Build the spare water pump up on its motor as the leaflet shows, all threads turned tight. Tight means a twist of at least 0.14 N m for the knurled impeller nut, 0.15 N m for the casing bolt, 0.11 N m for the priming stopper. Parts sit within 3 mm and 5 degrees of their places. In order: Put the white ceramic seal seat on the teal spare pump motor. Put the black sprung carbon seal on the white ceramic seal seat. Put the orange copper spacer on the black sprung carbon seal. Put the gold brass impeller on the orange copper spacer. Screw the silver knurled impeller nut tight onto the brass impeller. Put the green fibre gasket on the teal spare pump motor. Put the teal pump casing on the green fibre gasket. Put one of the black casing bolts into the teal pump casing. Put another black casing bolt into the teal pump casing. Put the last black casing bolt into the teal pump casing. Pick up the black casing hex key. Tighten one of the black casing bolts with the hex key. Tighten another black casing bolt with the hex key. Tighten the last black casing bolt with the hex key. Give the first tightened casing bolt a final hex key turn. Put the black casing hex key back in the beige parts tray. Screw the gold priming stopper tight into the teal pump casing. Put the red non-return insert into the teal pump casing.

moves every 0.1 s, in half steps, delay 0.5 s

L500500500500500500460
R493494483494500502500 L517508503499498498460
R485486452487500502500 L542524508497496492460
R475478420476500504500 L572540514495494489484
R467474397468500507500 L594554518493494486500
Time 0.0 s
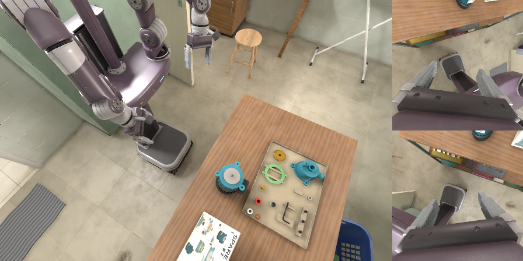C563 R448664334530595513499514401094e403556360 L498646406493593463418473449094e448552445

R463470380463498510500 L608562521493492483500
R460468373460496512500 L617566523492490481500
R458466369460494515500 L618566522491490480500
R455464372459492518500e508492473 L617566523493490478500
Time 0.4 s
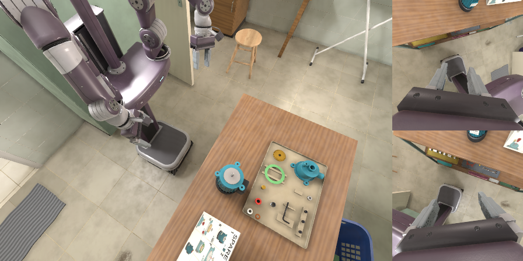C563 R445662325529596505499505400094e402555361 L506651408497592461418475448042e456553443

R456464378462492518500e508494468 L618566524493490478500
R462468393467494515500e505498472 L616564526493490478500
R473478427476496511500e502502482 L616564526491488480500
R485488467487498506500e503500493 L618564524491488480500
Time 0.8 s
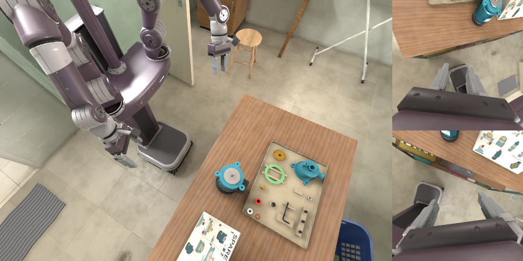C563 R436654296521595478504477403094e402555359 L532666413511588455419482444042e478560442

Re501498497 L616562526493490478500
L617562527493490478500
R496498501498500501500 L615560524490488478500
L612560523491488480500
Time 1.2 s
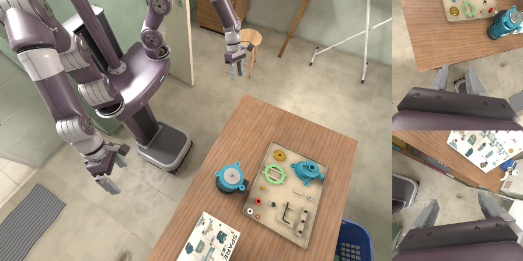C563 R430649277514591461512459409094e404554353 L556680418525584451421489440042e498574445

L595550520492490481500
R497500499 L577538518494492484500
L549522513497494488500
L522508504
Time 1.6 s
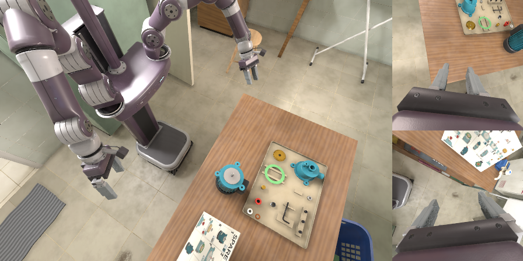C563 R429649277514591460512458410094e404554353 L577692422537577449424495436042e513593449

hold
hold
hold
hold
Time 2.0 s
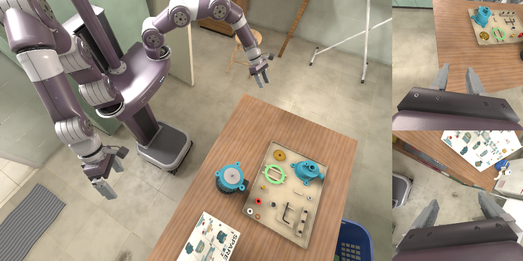C563 R430649277513590460512458410094e404554353 L594702426547571448427499432042e520609451

L498498501
R496498501
L497496499
L497496499
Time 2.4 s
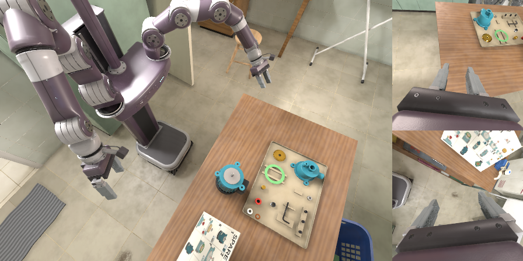C563 R429649277513590460512458410094e404554353 L594702426548571448427500432042e520609451

hold
hold
hold
B501501495
B502504486
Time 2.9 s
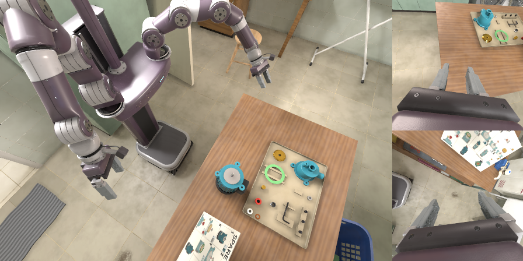C563 R429649277513590460512458410094e404554353 L594702426548571448427500432042e520609451

B503507476
B505509467
B506512458
B507514450
B509516442
B510517435
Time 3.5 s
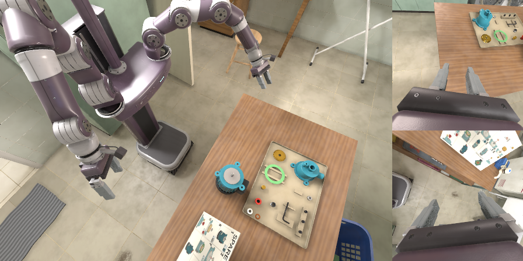C563 R426649277512591459510458410094e403554354 L596701421547571447425500434042e523609448

B511519430
B512521425
B513522421
B513522418
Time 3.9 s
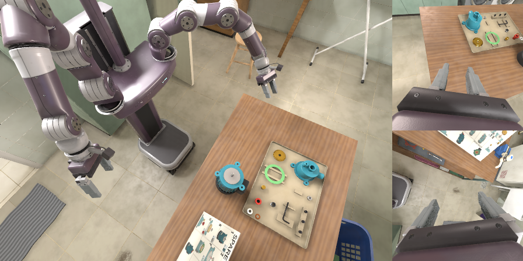C563 R414649279507591458498458409094e400554359 L600702401540571441417500444042e532609435

B513523415
B513523416
B514523416
B513522418
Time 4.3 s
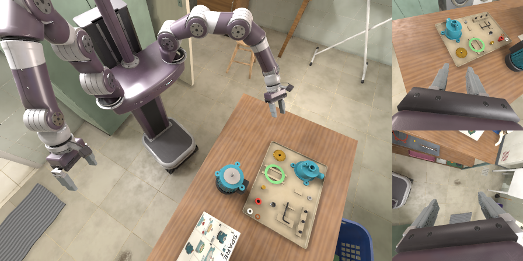C563 R395649286498591458480458412094e398554367 L602702366527571435407500462042e543609413

B513521419
B512520424
B511520429
B510518435
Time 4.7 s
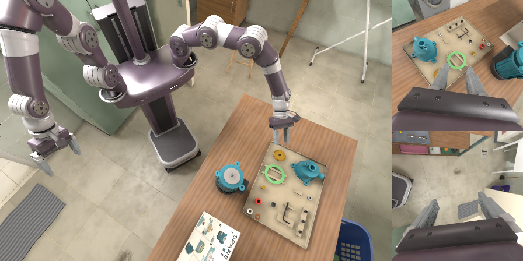C563 R372649300487590460456458420094e397554376 L593702321508571430401500489042e549609386

B509516442
B508514448
B506512456
B505509466
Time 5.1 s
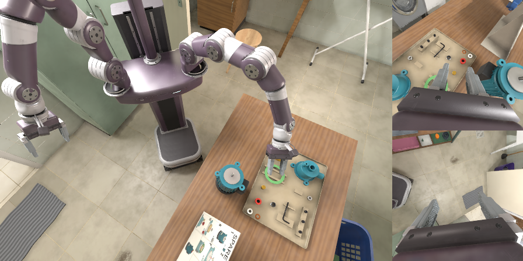C563 R358649314479591463441458431094e398554385 L579702290494571430400500509042e548609360

B504507475
B502504485
hold
hold
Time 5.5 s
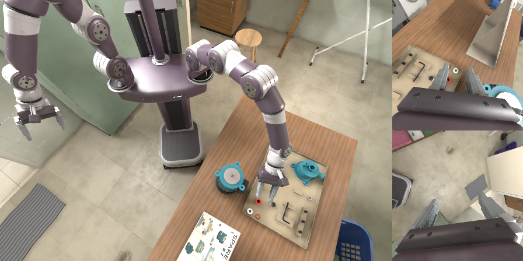C563 R349649329473590467430458442094e400554391 L562702266481571432404500526042e545609343

hold
hold
hold
hold
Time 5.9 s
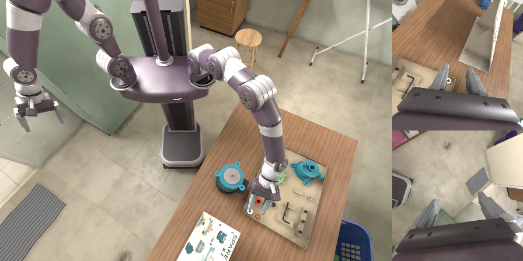C563 R347649334471590469427458446094e401554392 L557702260478571433405500531042e543609338

R499510503e500512500 L499508503e500512500
R499528503e500528500 L499526503e500528500
R499544503e499542498 L499542503e500544500
R498550501e497546495 L498550501e501552497
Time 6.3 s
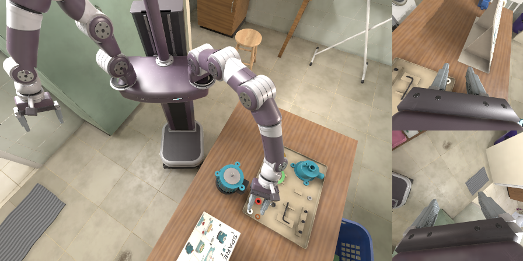C563 R346649334471591469427458446094e401554392 L556702261478571433405500531042e543609338

R499550503e497544495 L498550501e501550497
R499544503e499542498 L498542501e500544500
R498536504e502542503 L499534503e498538501
R498522504e506536506 L499520503e499526503
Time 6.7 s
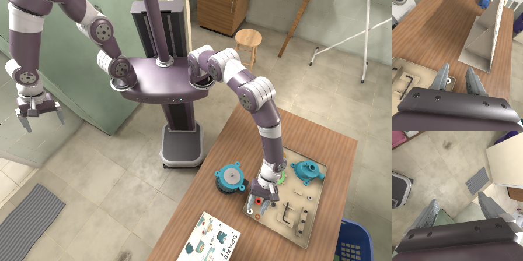C563 R347653334471590469427458446094e400559392 L557706261478571433405500531042e543614338

hold
hold
hold
hold
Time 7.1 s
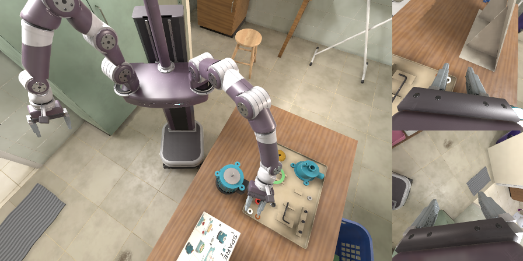C563 R347663334471591469427458446094e400568392 L556716261478571433405500531042e543624338

hold
L497520499
L493540497500502500500
L492544496
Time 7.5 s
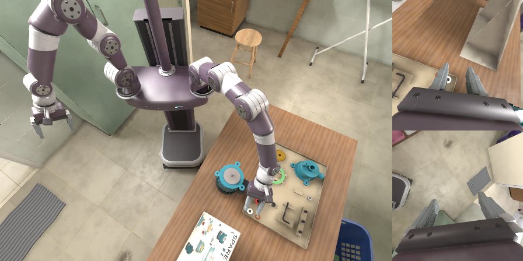C563 R346665334471590469427458446094e401570392 L557718261478571433405500531042e543625338

L495532496
L497516499
L499504503
hold
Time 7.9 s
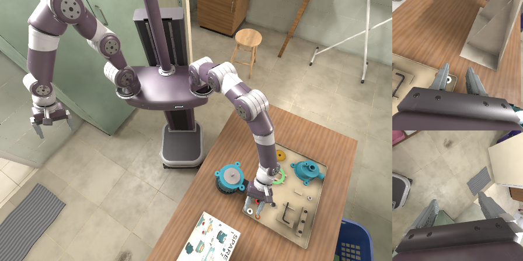C563 R346665334471591469427458446094e401570392 L556722260477571433405500532042e543629337

hold
L510520501
L522542500
L527556501
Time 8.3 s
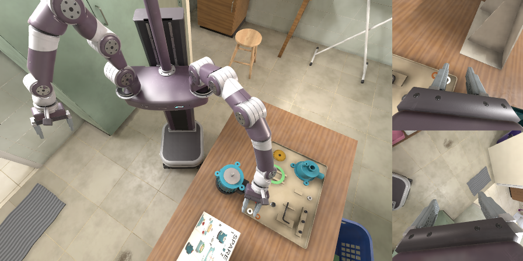C563 R347665334471591469427458446094e401570392 L555727259477571433405500532042e543633336

L529560500499500498500
L524578500
L508508494501500502500
hold
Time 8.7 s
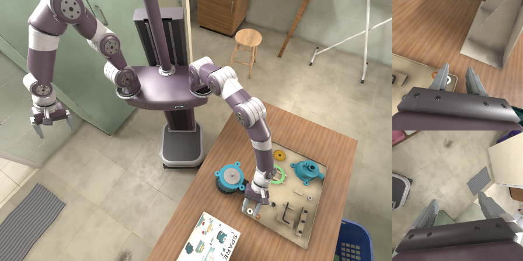C563 R346665334471591469427458446094e401570392 L557730260477571433405500532042e545637336

L494500494
hold
hold
hold
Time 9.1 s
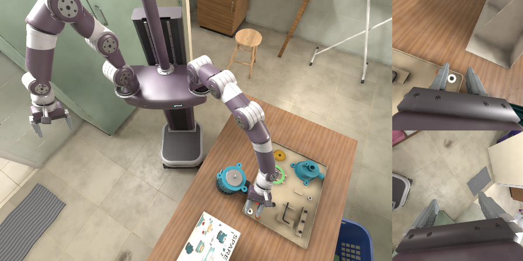C563 R345665335471590468427458446094e401570392 L561732259478574437405500532042e546641335

L501484502487522495495
L503482508484540494500
L508496509487540495500
L509512506491530497500
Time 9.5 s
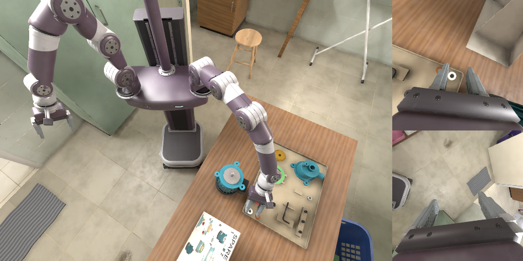C563 R347665333471591469427458446094e401570392 L560733259477575438404495529042e546640335

L505522504
L501524502497504499500
L499514503499500498500
L499504503
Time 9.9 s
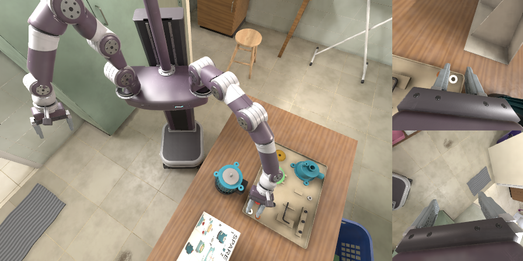C563 R346665334471591469427458446094e401570392 L561731259466569436413502549037e549644337

hold
hold
hold
hold
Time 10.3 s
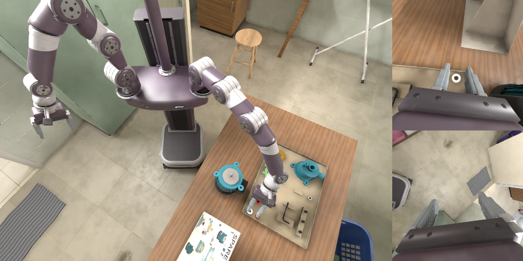C563 R347665334471591469427458446094e401570392 L562736260463568437416504554037e550651337

L498498501
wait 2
L496520501504500502500
L493540500509498503500
L494548502
L497536499
L497528502
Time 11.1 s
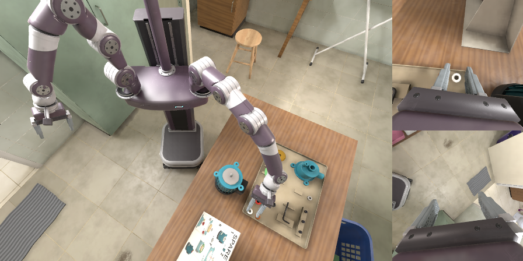C563 R347665334471590469427458446094e401570392 L562736259463569437416504554037e550651337

L498516501
L499508503
hold
hold
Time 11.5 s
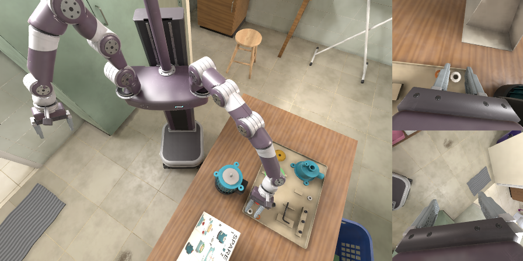C563 R347665334471591469427458446094e401570392 L561745259462571440416500554037e549661337

hold
L498498501500500500463
hold
hold
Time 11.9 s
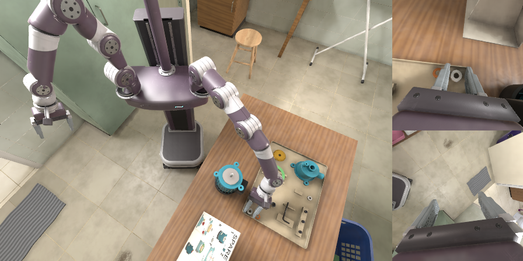C563 R347665334471590469427458446094e401570392 L561747259462571440415500553037e549664338

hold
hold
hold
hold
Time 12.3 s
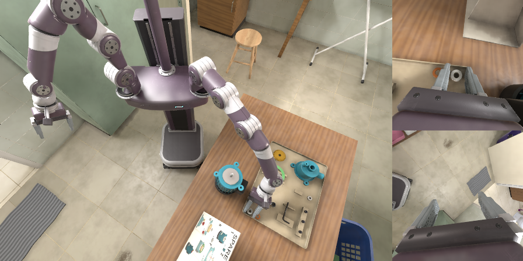C563 R347665334471590469427458446094e401570392 L561747259462571440415500553026e549664338

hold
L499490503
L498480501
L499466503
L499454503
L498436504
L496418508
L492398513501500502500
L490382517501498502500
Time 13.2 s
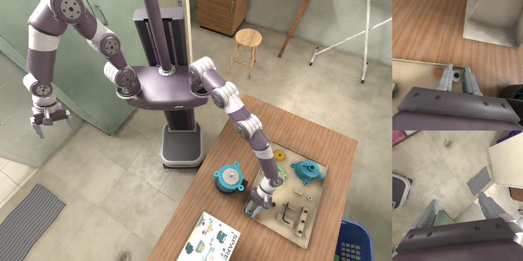C563 R347665334471590469427458446094e401570392 L561745259463570440415500553026e549660337

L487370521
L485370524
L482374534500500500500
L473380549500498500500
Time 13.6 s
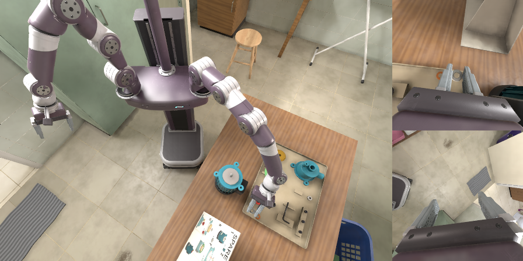C563 R347665334471590469427458446094e401570392 L561728260463570439415501553026e550642337

L460402570
L449434592501500502500
L444464603501498502500
L443488606
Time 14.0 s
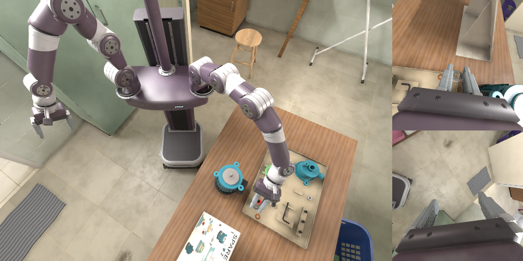C563 R346665334471590469427458446094e401570392 L558705264464570439414501551025e546616343

L448500595
L459504578
L470504559503500501500
L475504546
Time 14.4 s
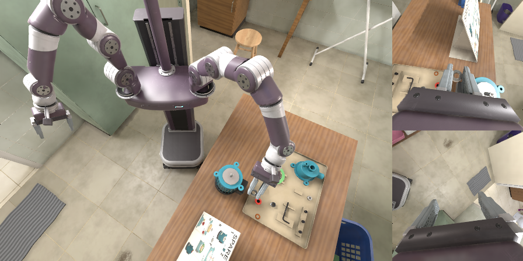C563 R346665334471591469427458446094e401570392 L550688280466570437413502549025e538596356

L484502530
L493500514
L498500504
hold
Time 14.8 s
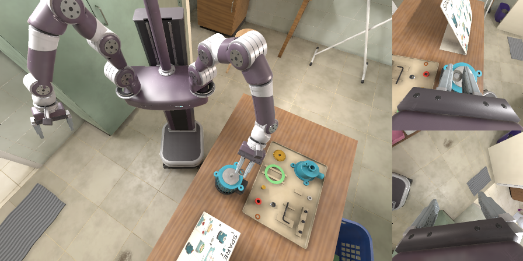C563 R346665334471591469427458446094e401570392 L540687297466570437412501548025e533589364

hold
hold
L492504484
L482510466
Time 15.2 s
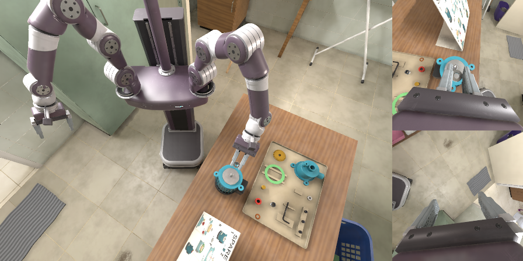C563 R346665334471590469427458446094e401570392 L537688302466571438412501548025e532588366

L480514463
L484512470
L489514481
R499498503 L494514492
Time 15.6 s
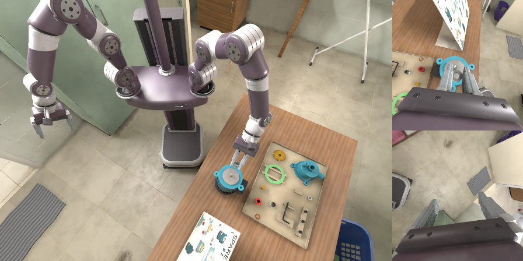C563 R346665334471590469427458446094e401570392 L536689300466571438412501548025e532588365

L497516499
L498518501
L498524501
L501528502
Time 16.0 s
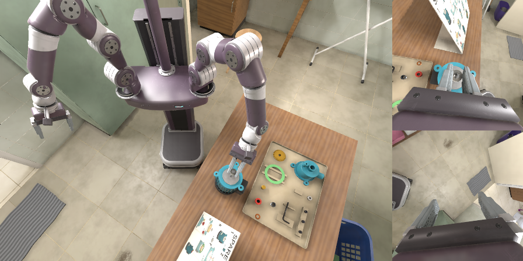C563 R346665334471591469427458446094e401570392 L534692294466571438413501548025e531591360

L501530502
L500532500
L500524500
L498518501
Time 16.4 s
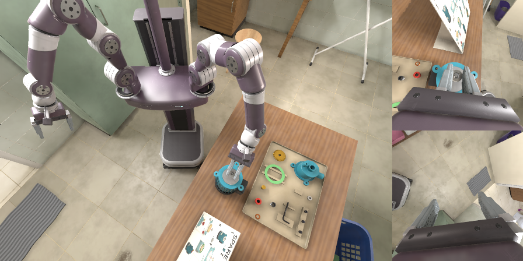C563 R346665334471591469427458446094e401570392 L533697294466571438413501548025e533594358

L498514501
L498512501
hold
hold
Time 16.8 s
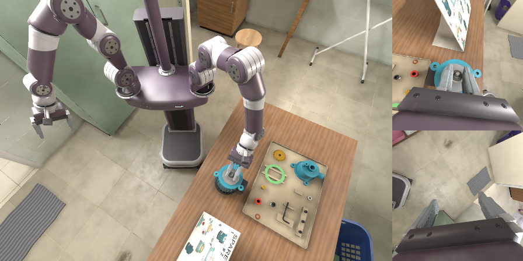C563 R346665334471590469427458446094e401570392 L534702294466571438412501548025e535599355

L498502501500500500512
hold
L500500500
hold
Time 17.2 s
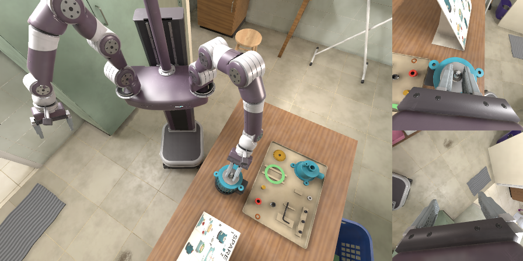C563 R346665334471590469427458446094e401570392 L533704294466570438412501548025e535601354

hold
hold
L501496502
L502488503
L503476508
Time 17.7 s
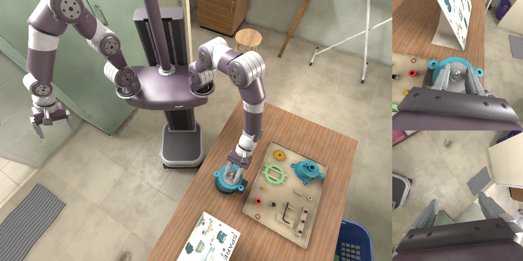C563 R346665334471590469427458446094e401570392 L533705294466570438412501548037e535601354

L505464511
L508456512
L525460505500496500500
L544472494500490500500
L570508475501482502500
L589540460501476502500
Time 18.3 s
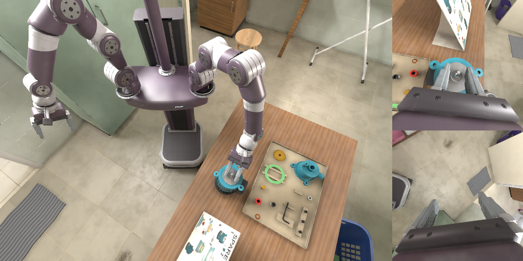C563 R346665334471591469427458446094e401570392 L534702295466570438412501548037e534598357

L599558450500474500500
L601562449499474498500
L602562451499472498500
L600558452497472499500
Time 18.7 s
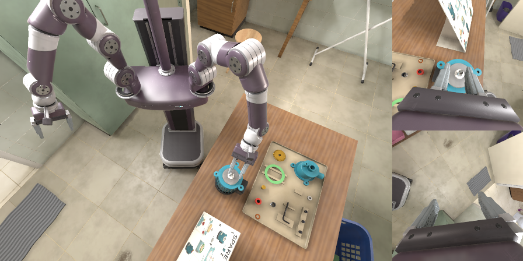C563 R346665334471591469427458446094e401570392 L541695294469570436410501544037e537596359

L600558452499472498500
L599560453499472498500
L594558456499472498500
L581558462499474498500
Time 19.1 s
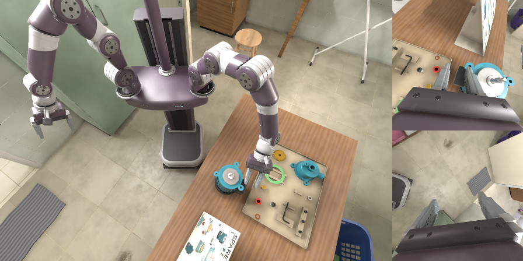C563 R347665334471591469427458446094e401570392 L564709283482571432403499525037e547611351

L557554474499482498500
L535550484499488498500
L519542492
L508534497
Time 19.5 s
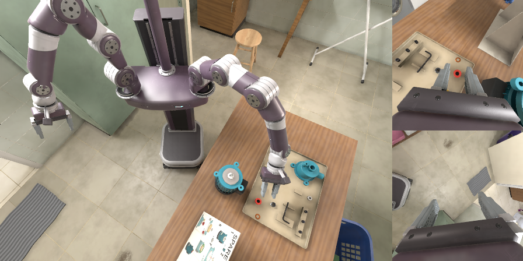C563 R347665334471591469427458446094e401570392 L584722273494571430400499507037e555629346

L502520499
hold
L498498501
hold
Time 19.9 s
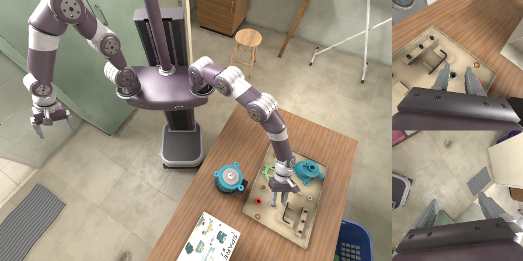C563 R347665334471590469427458446094e401570392 L593732269501571430400499498037e557643344

L498500501
L496520498499500498500
L493540493
L494544494
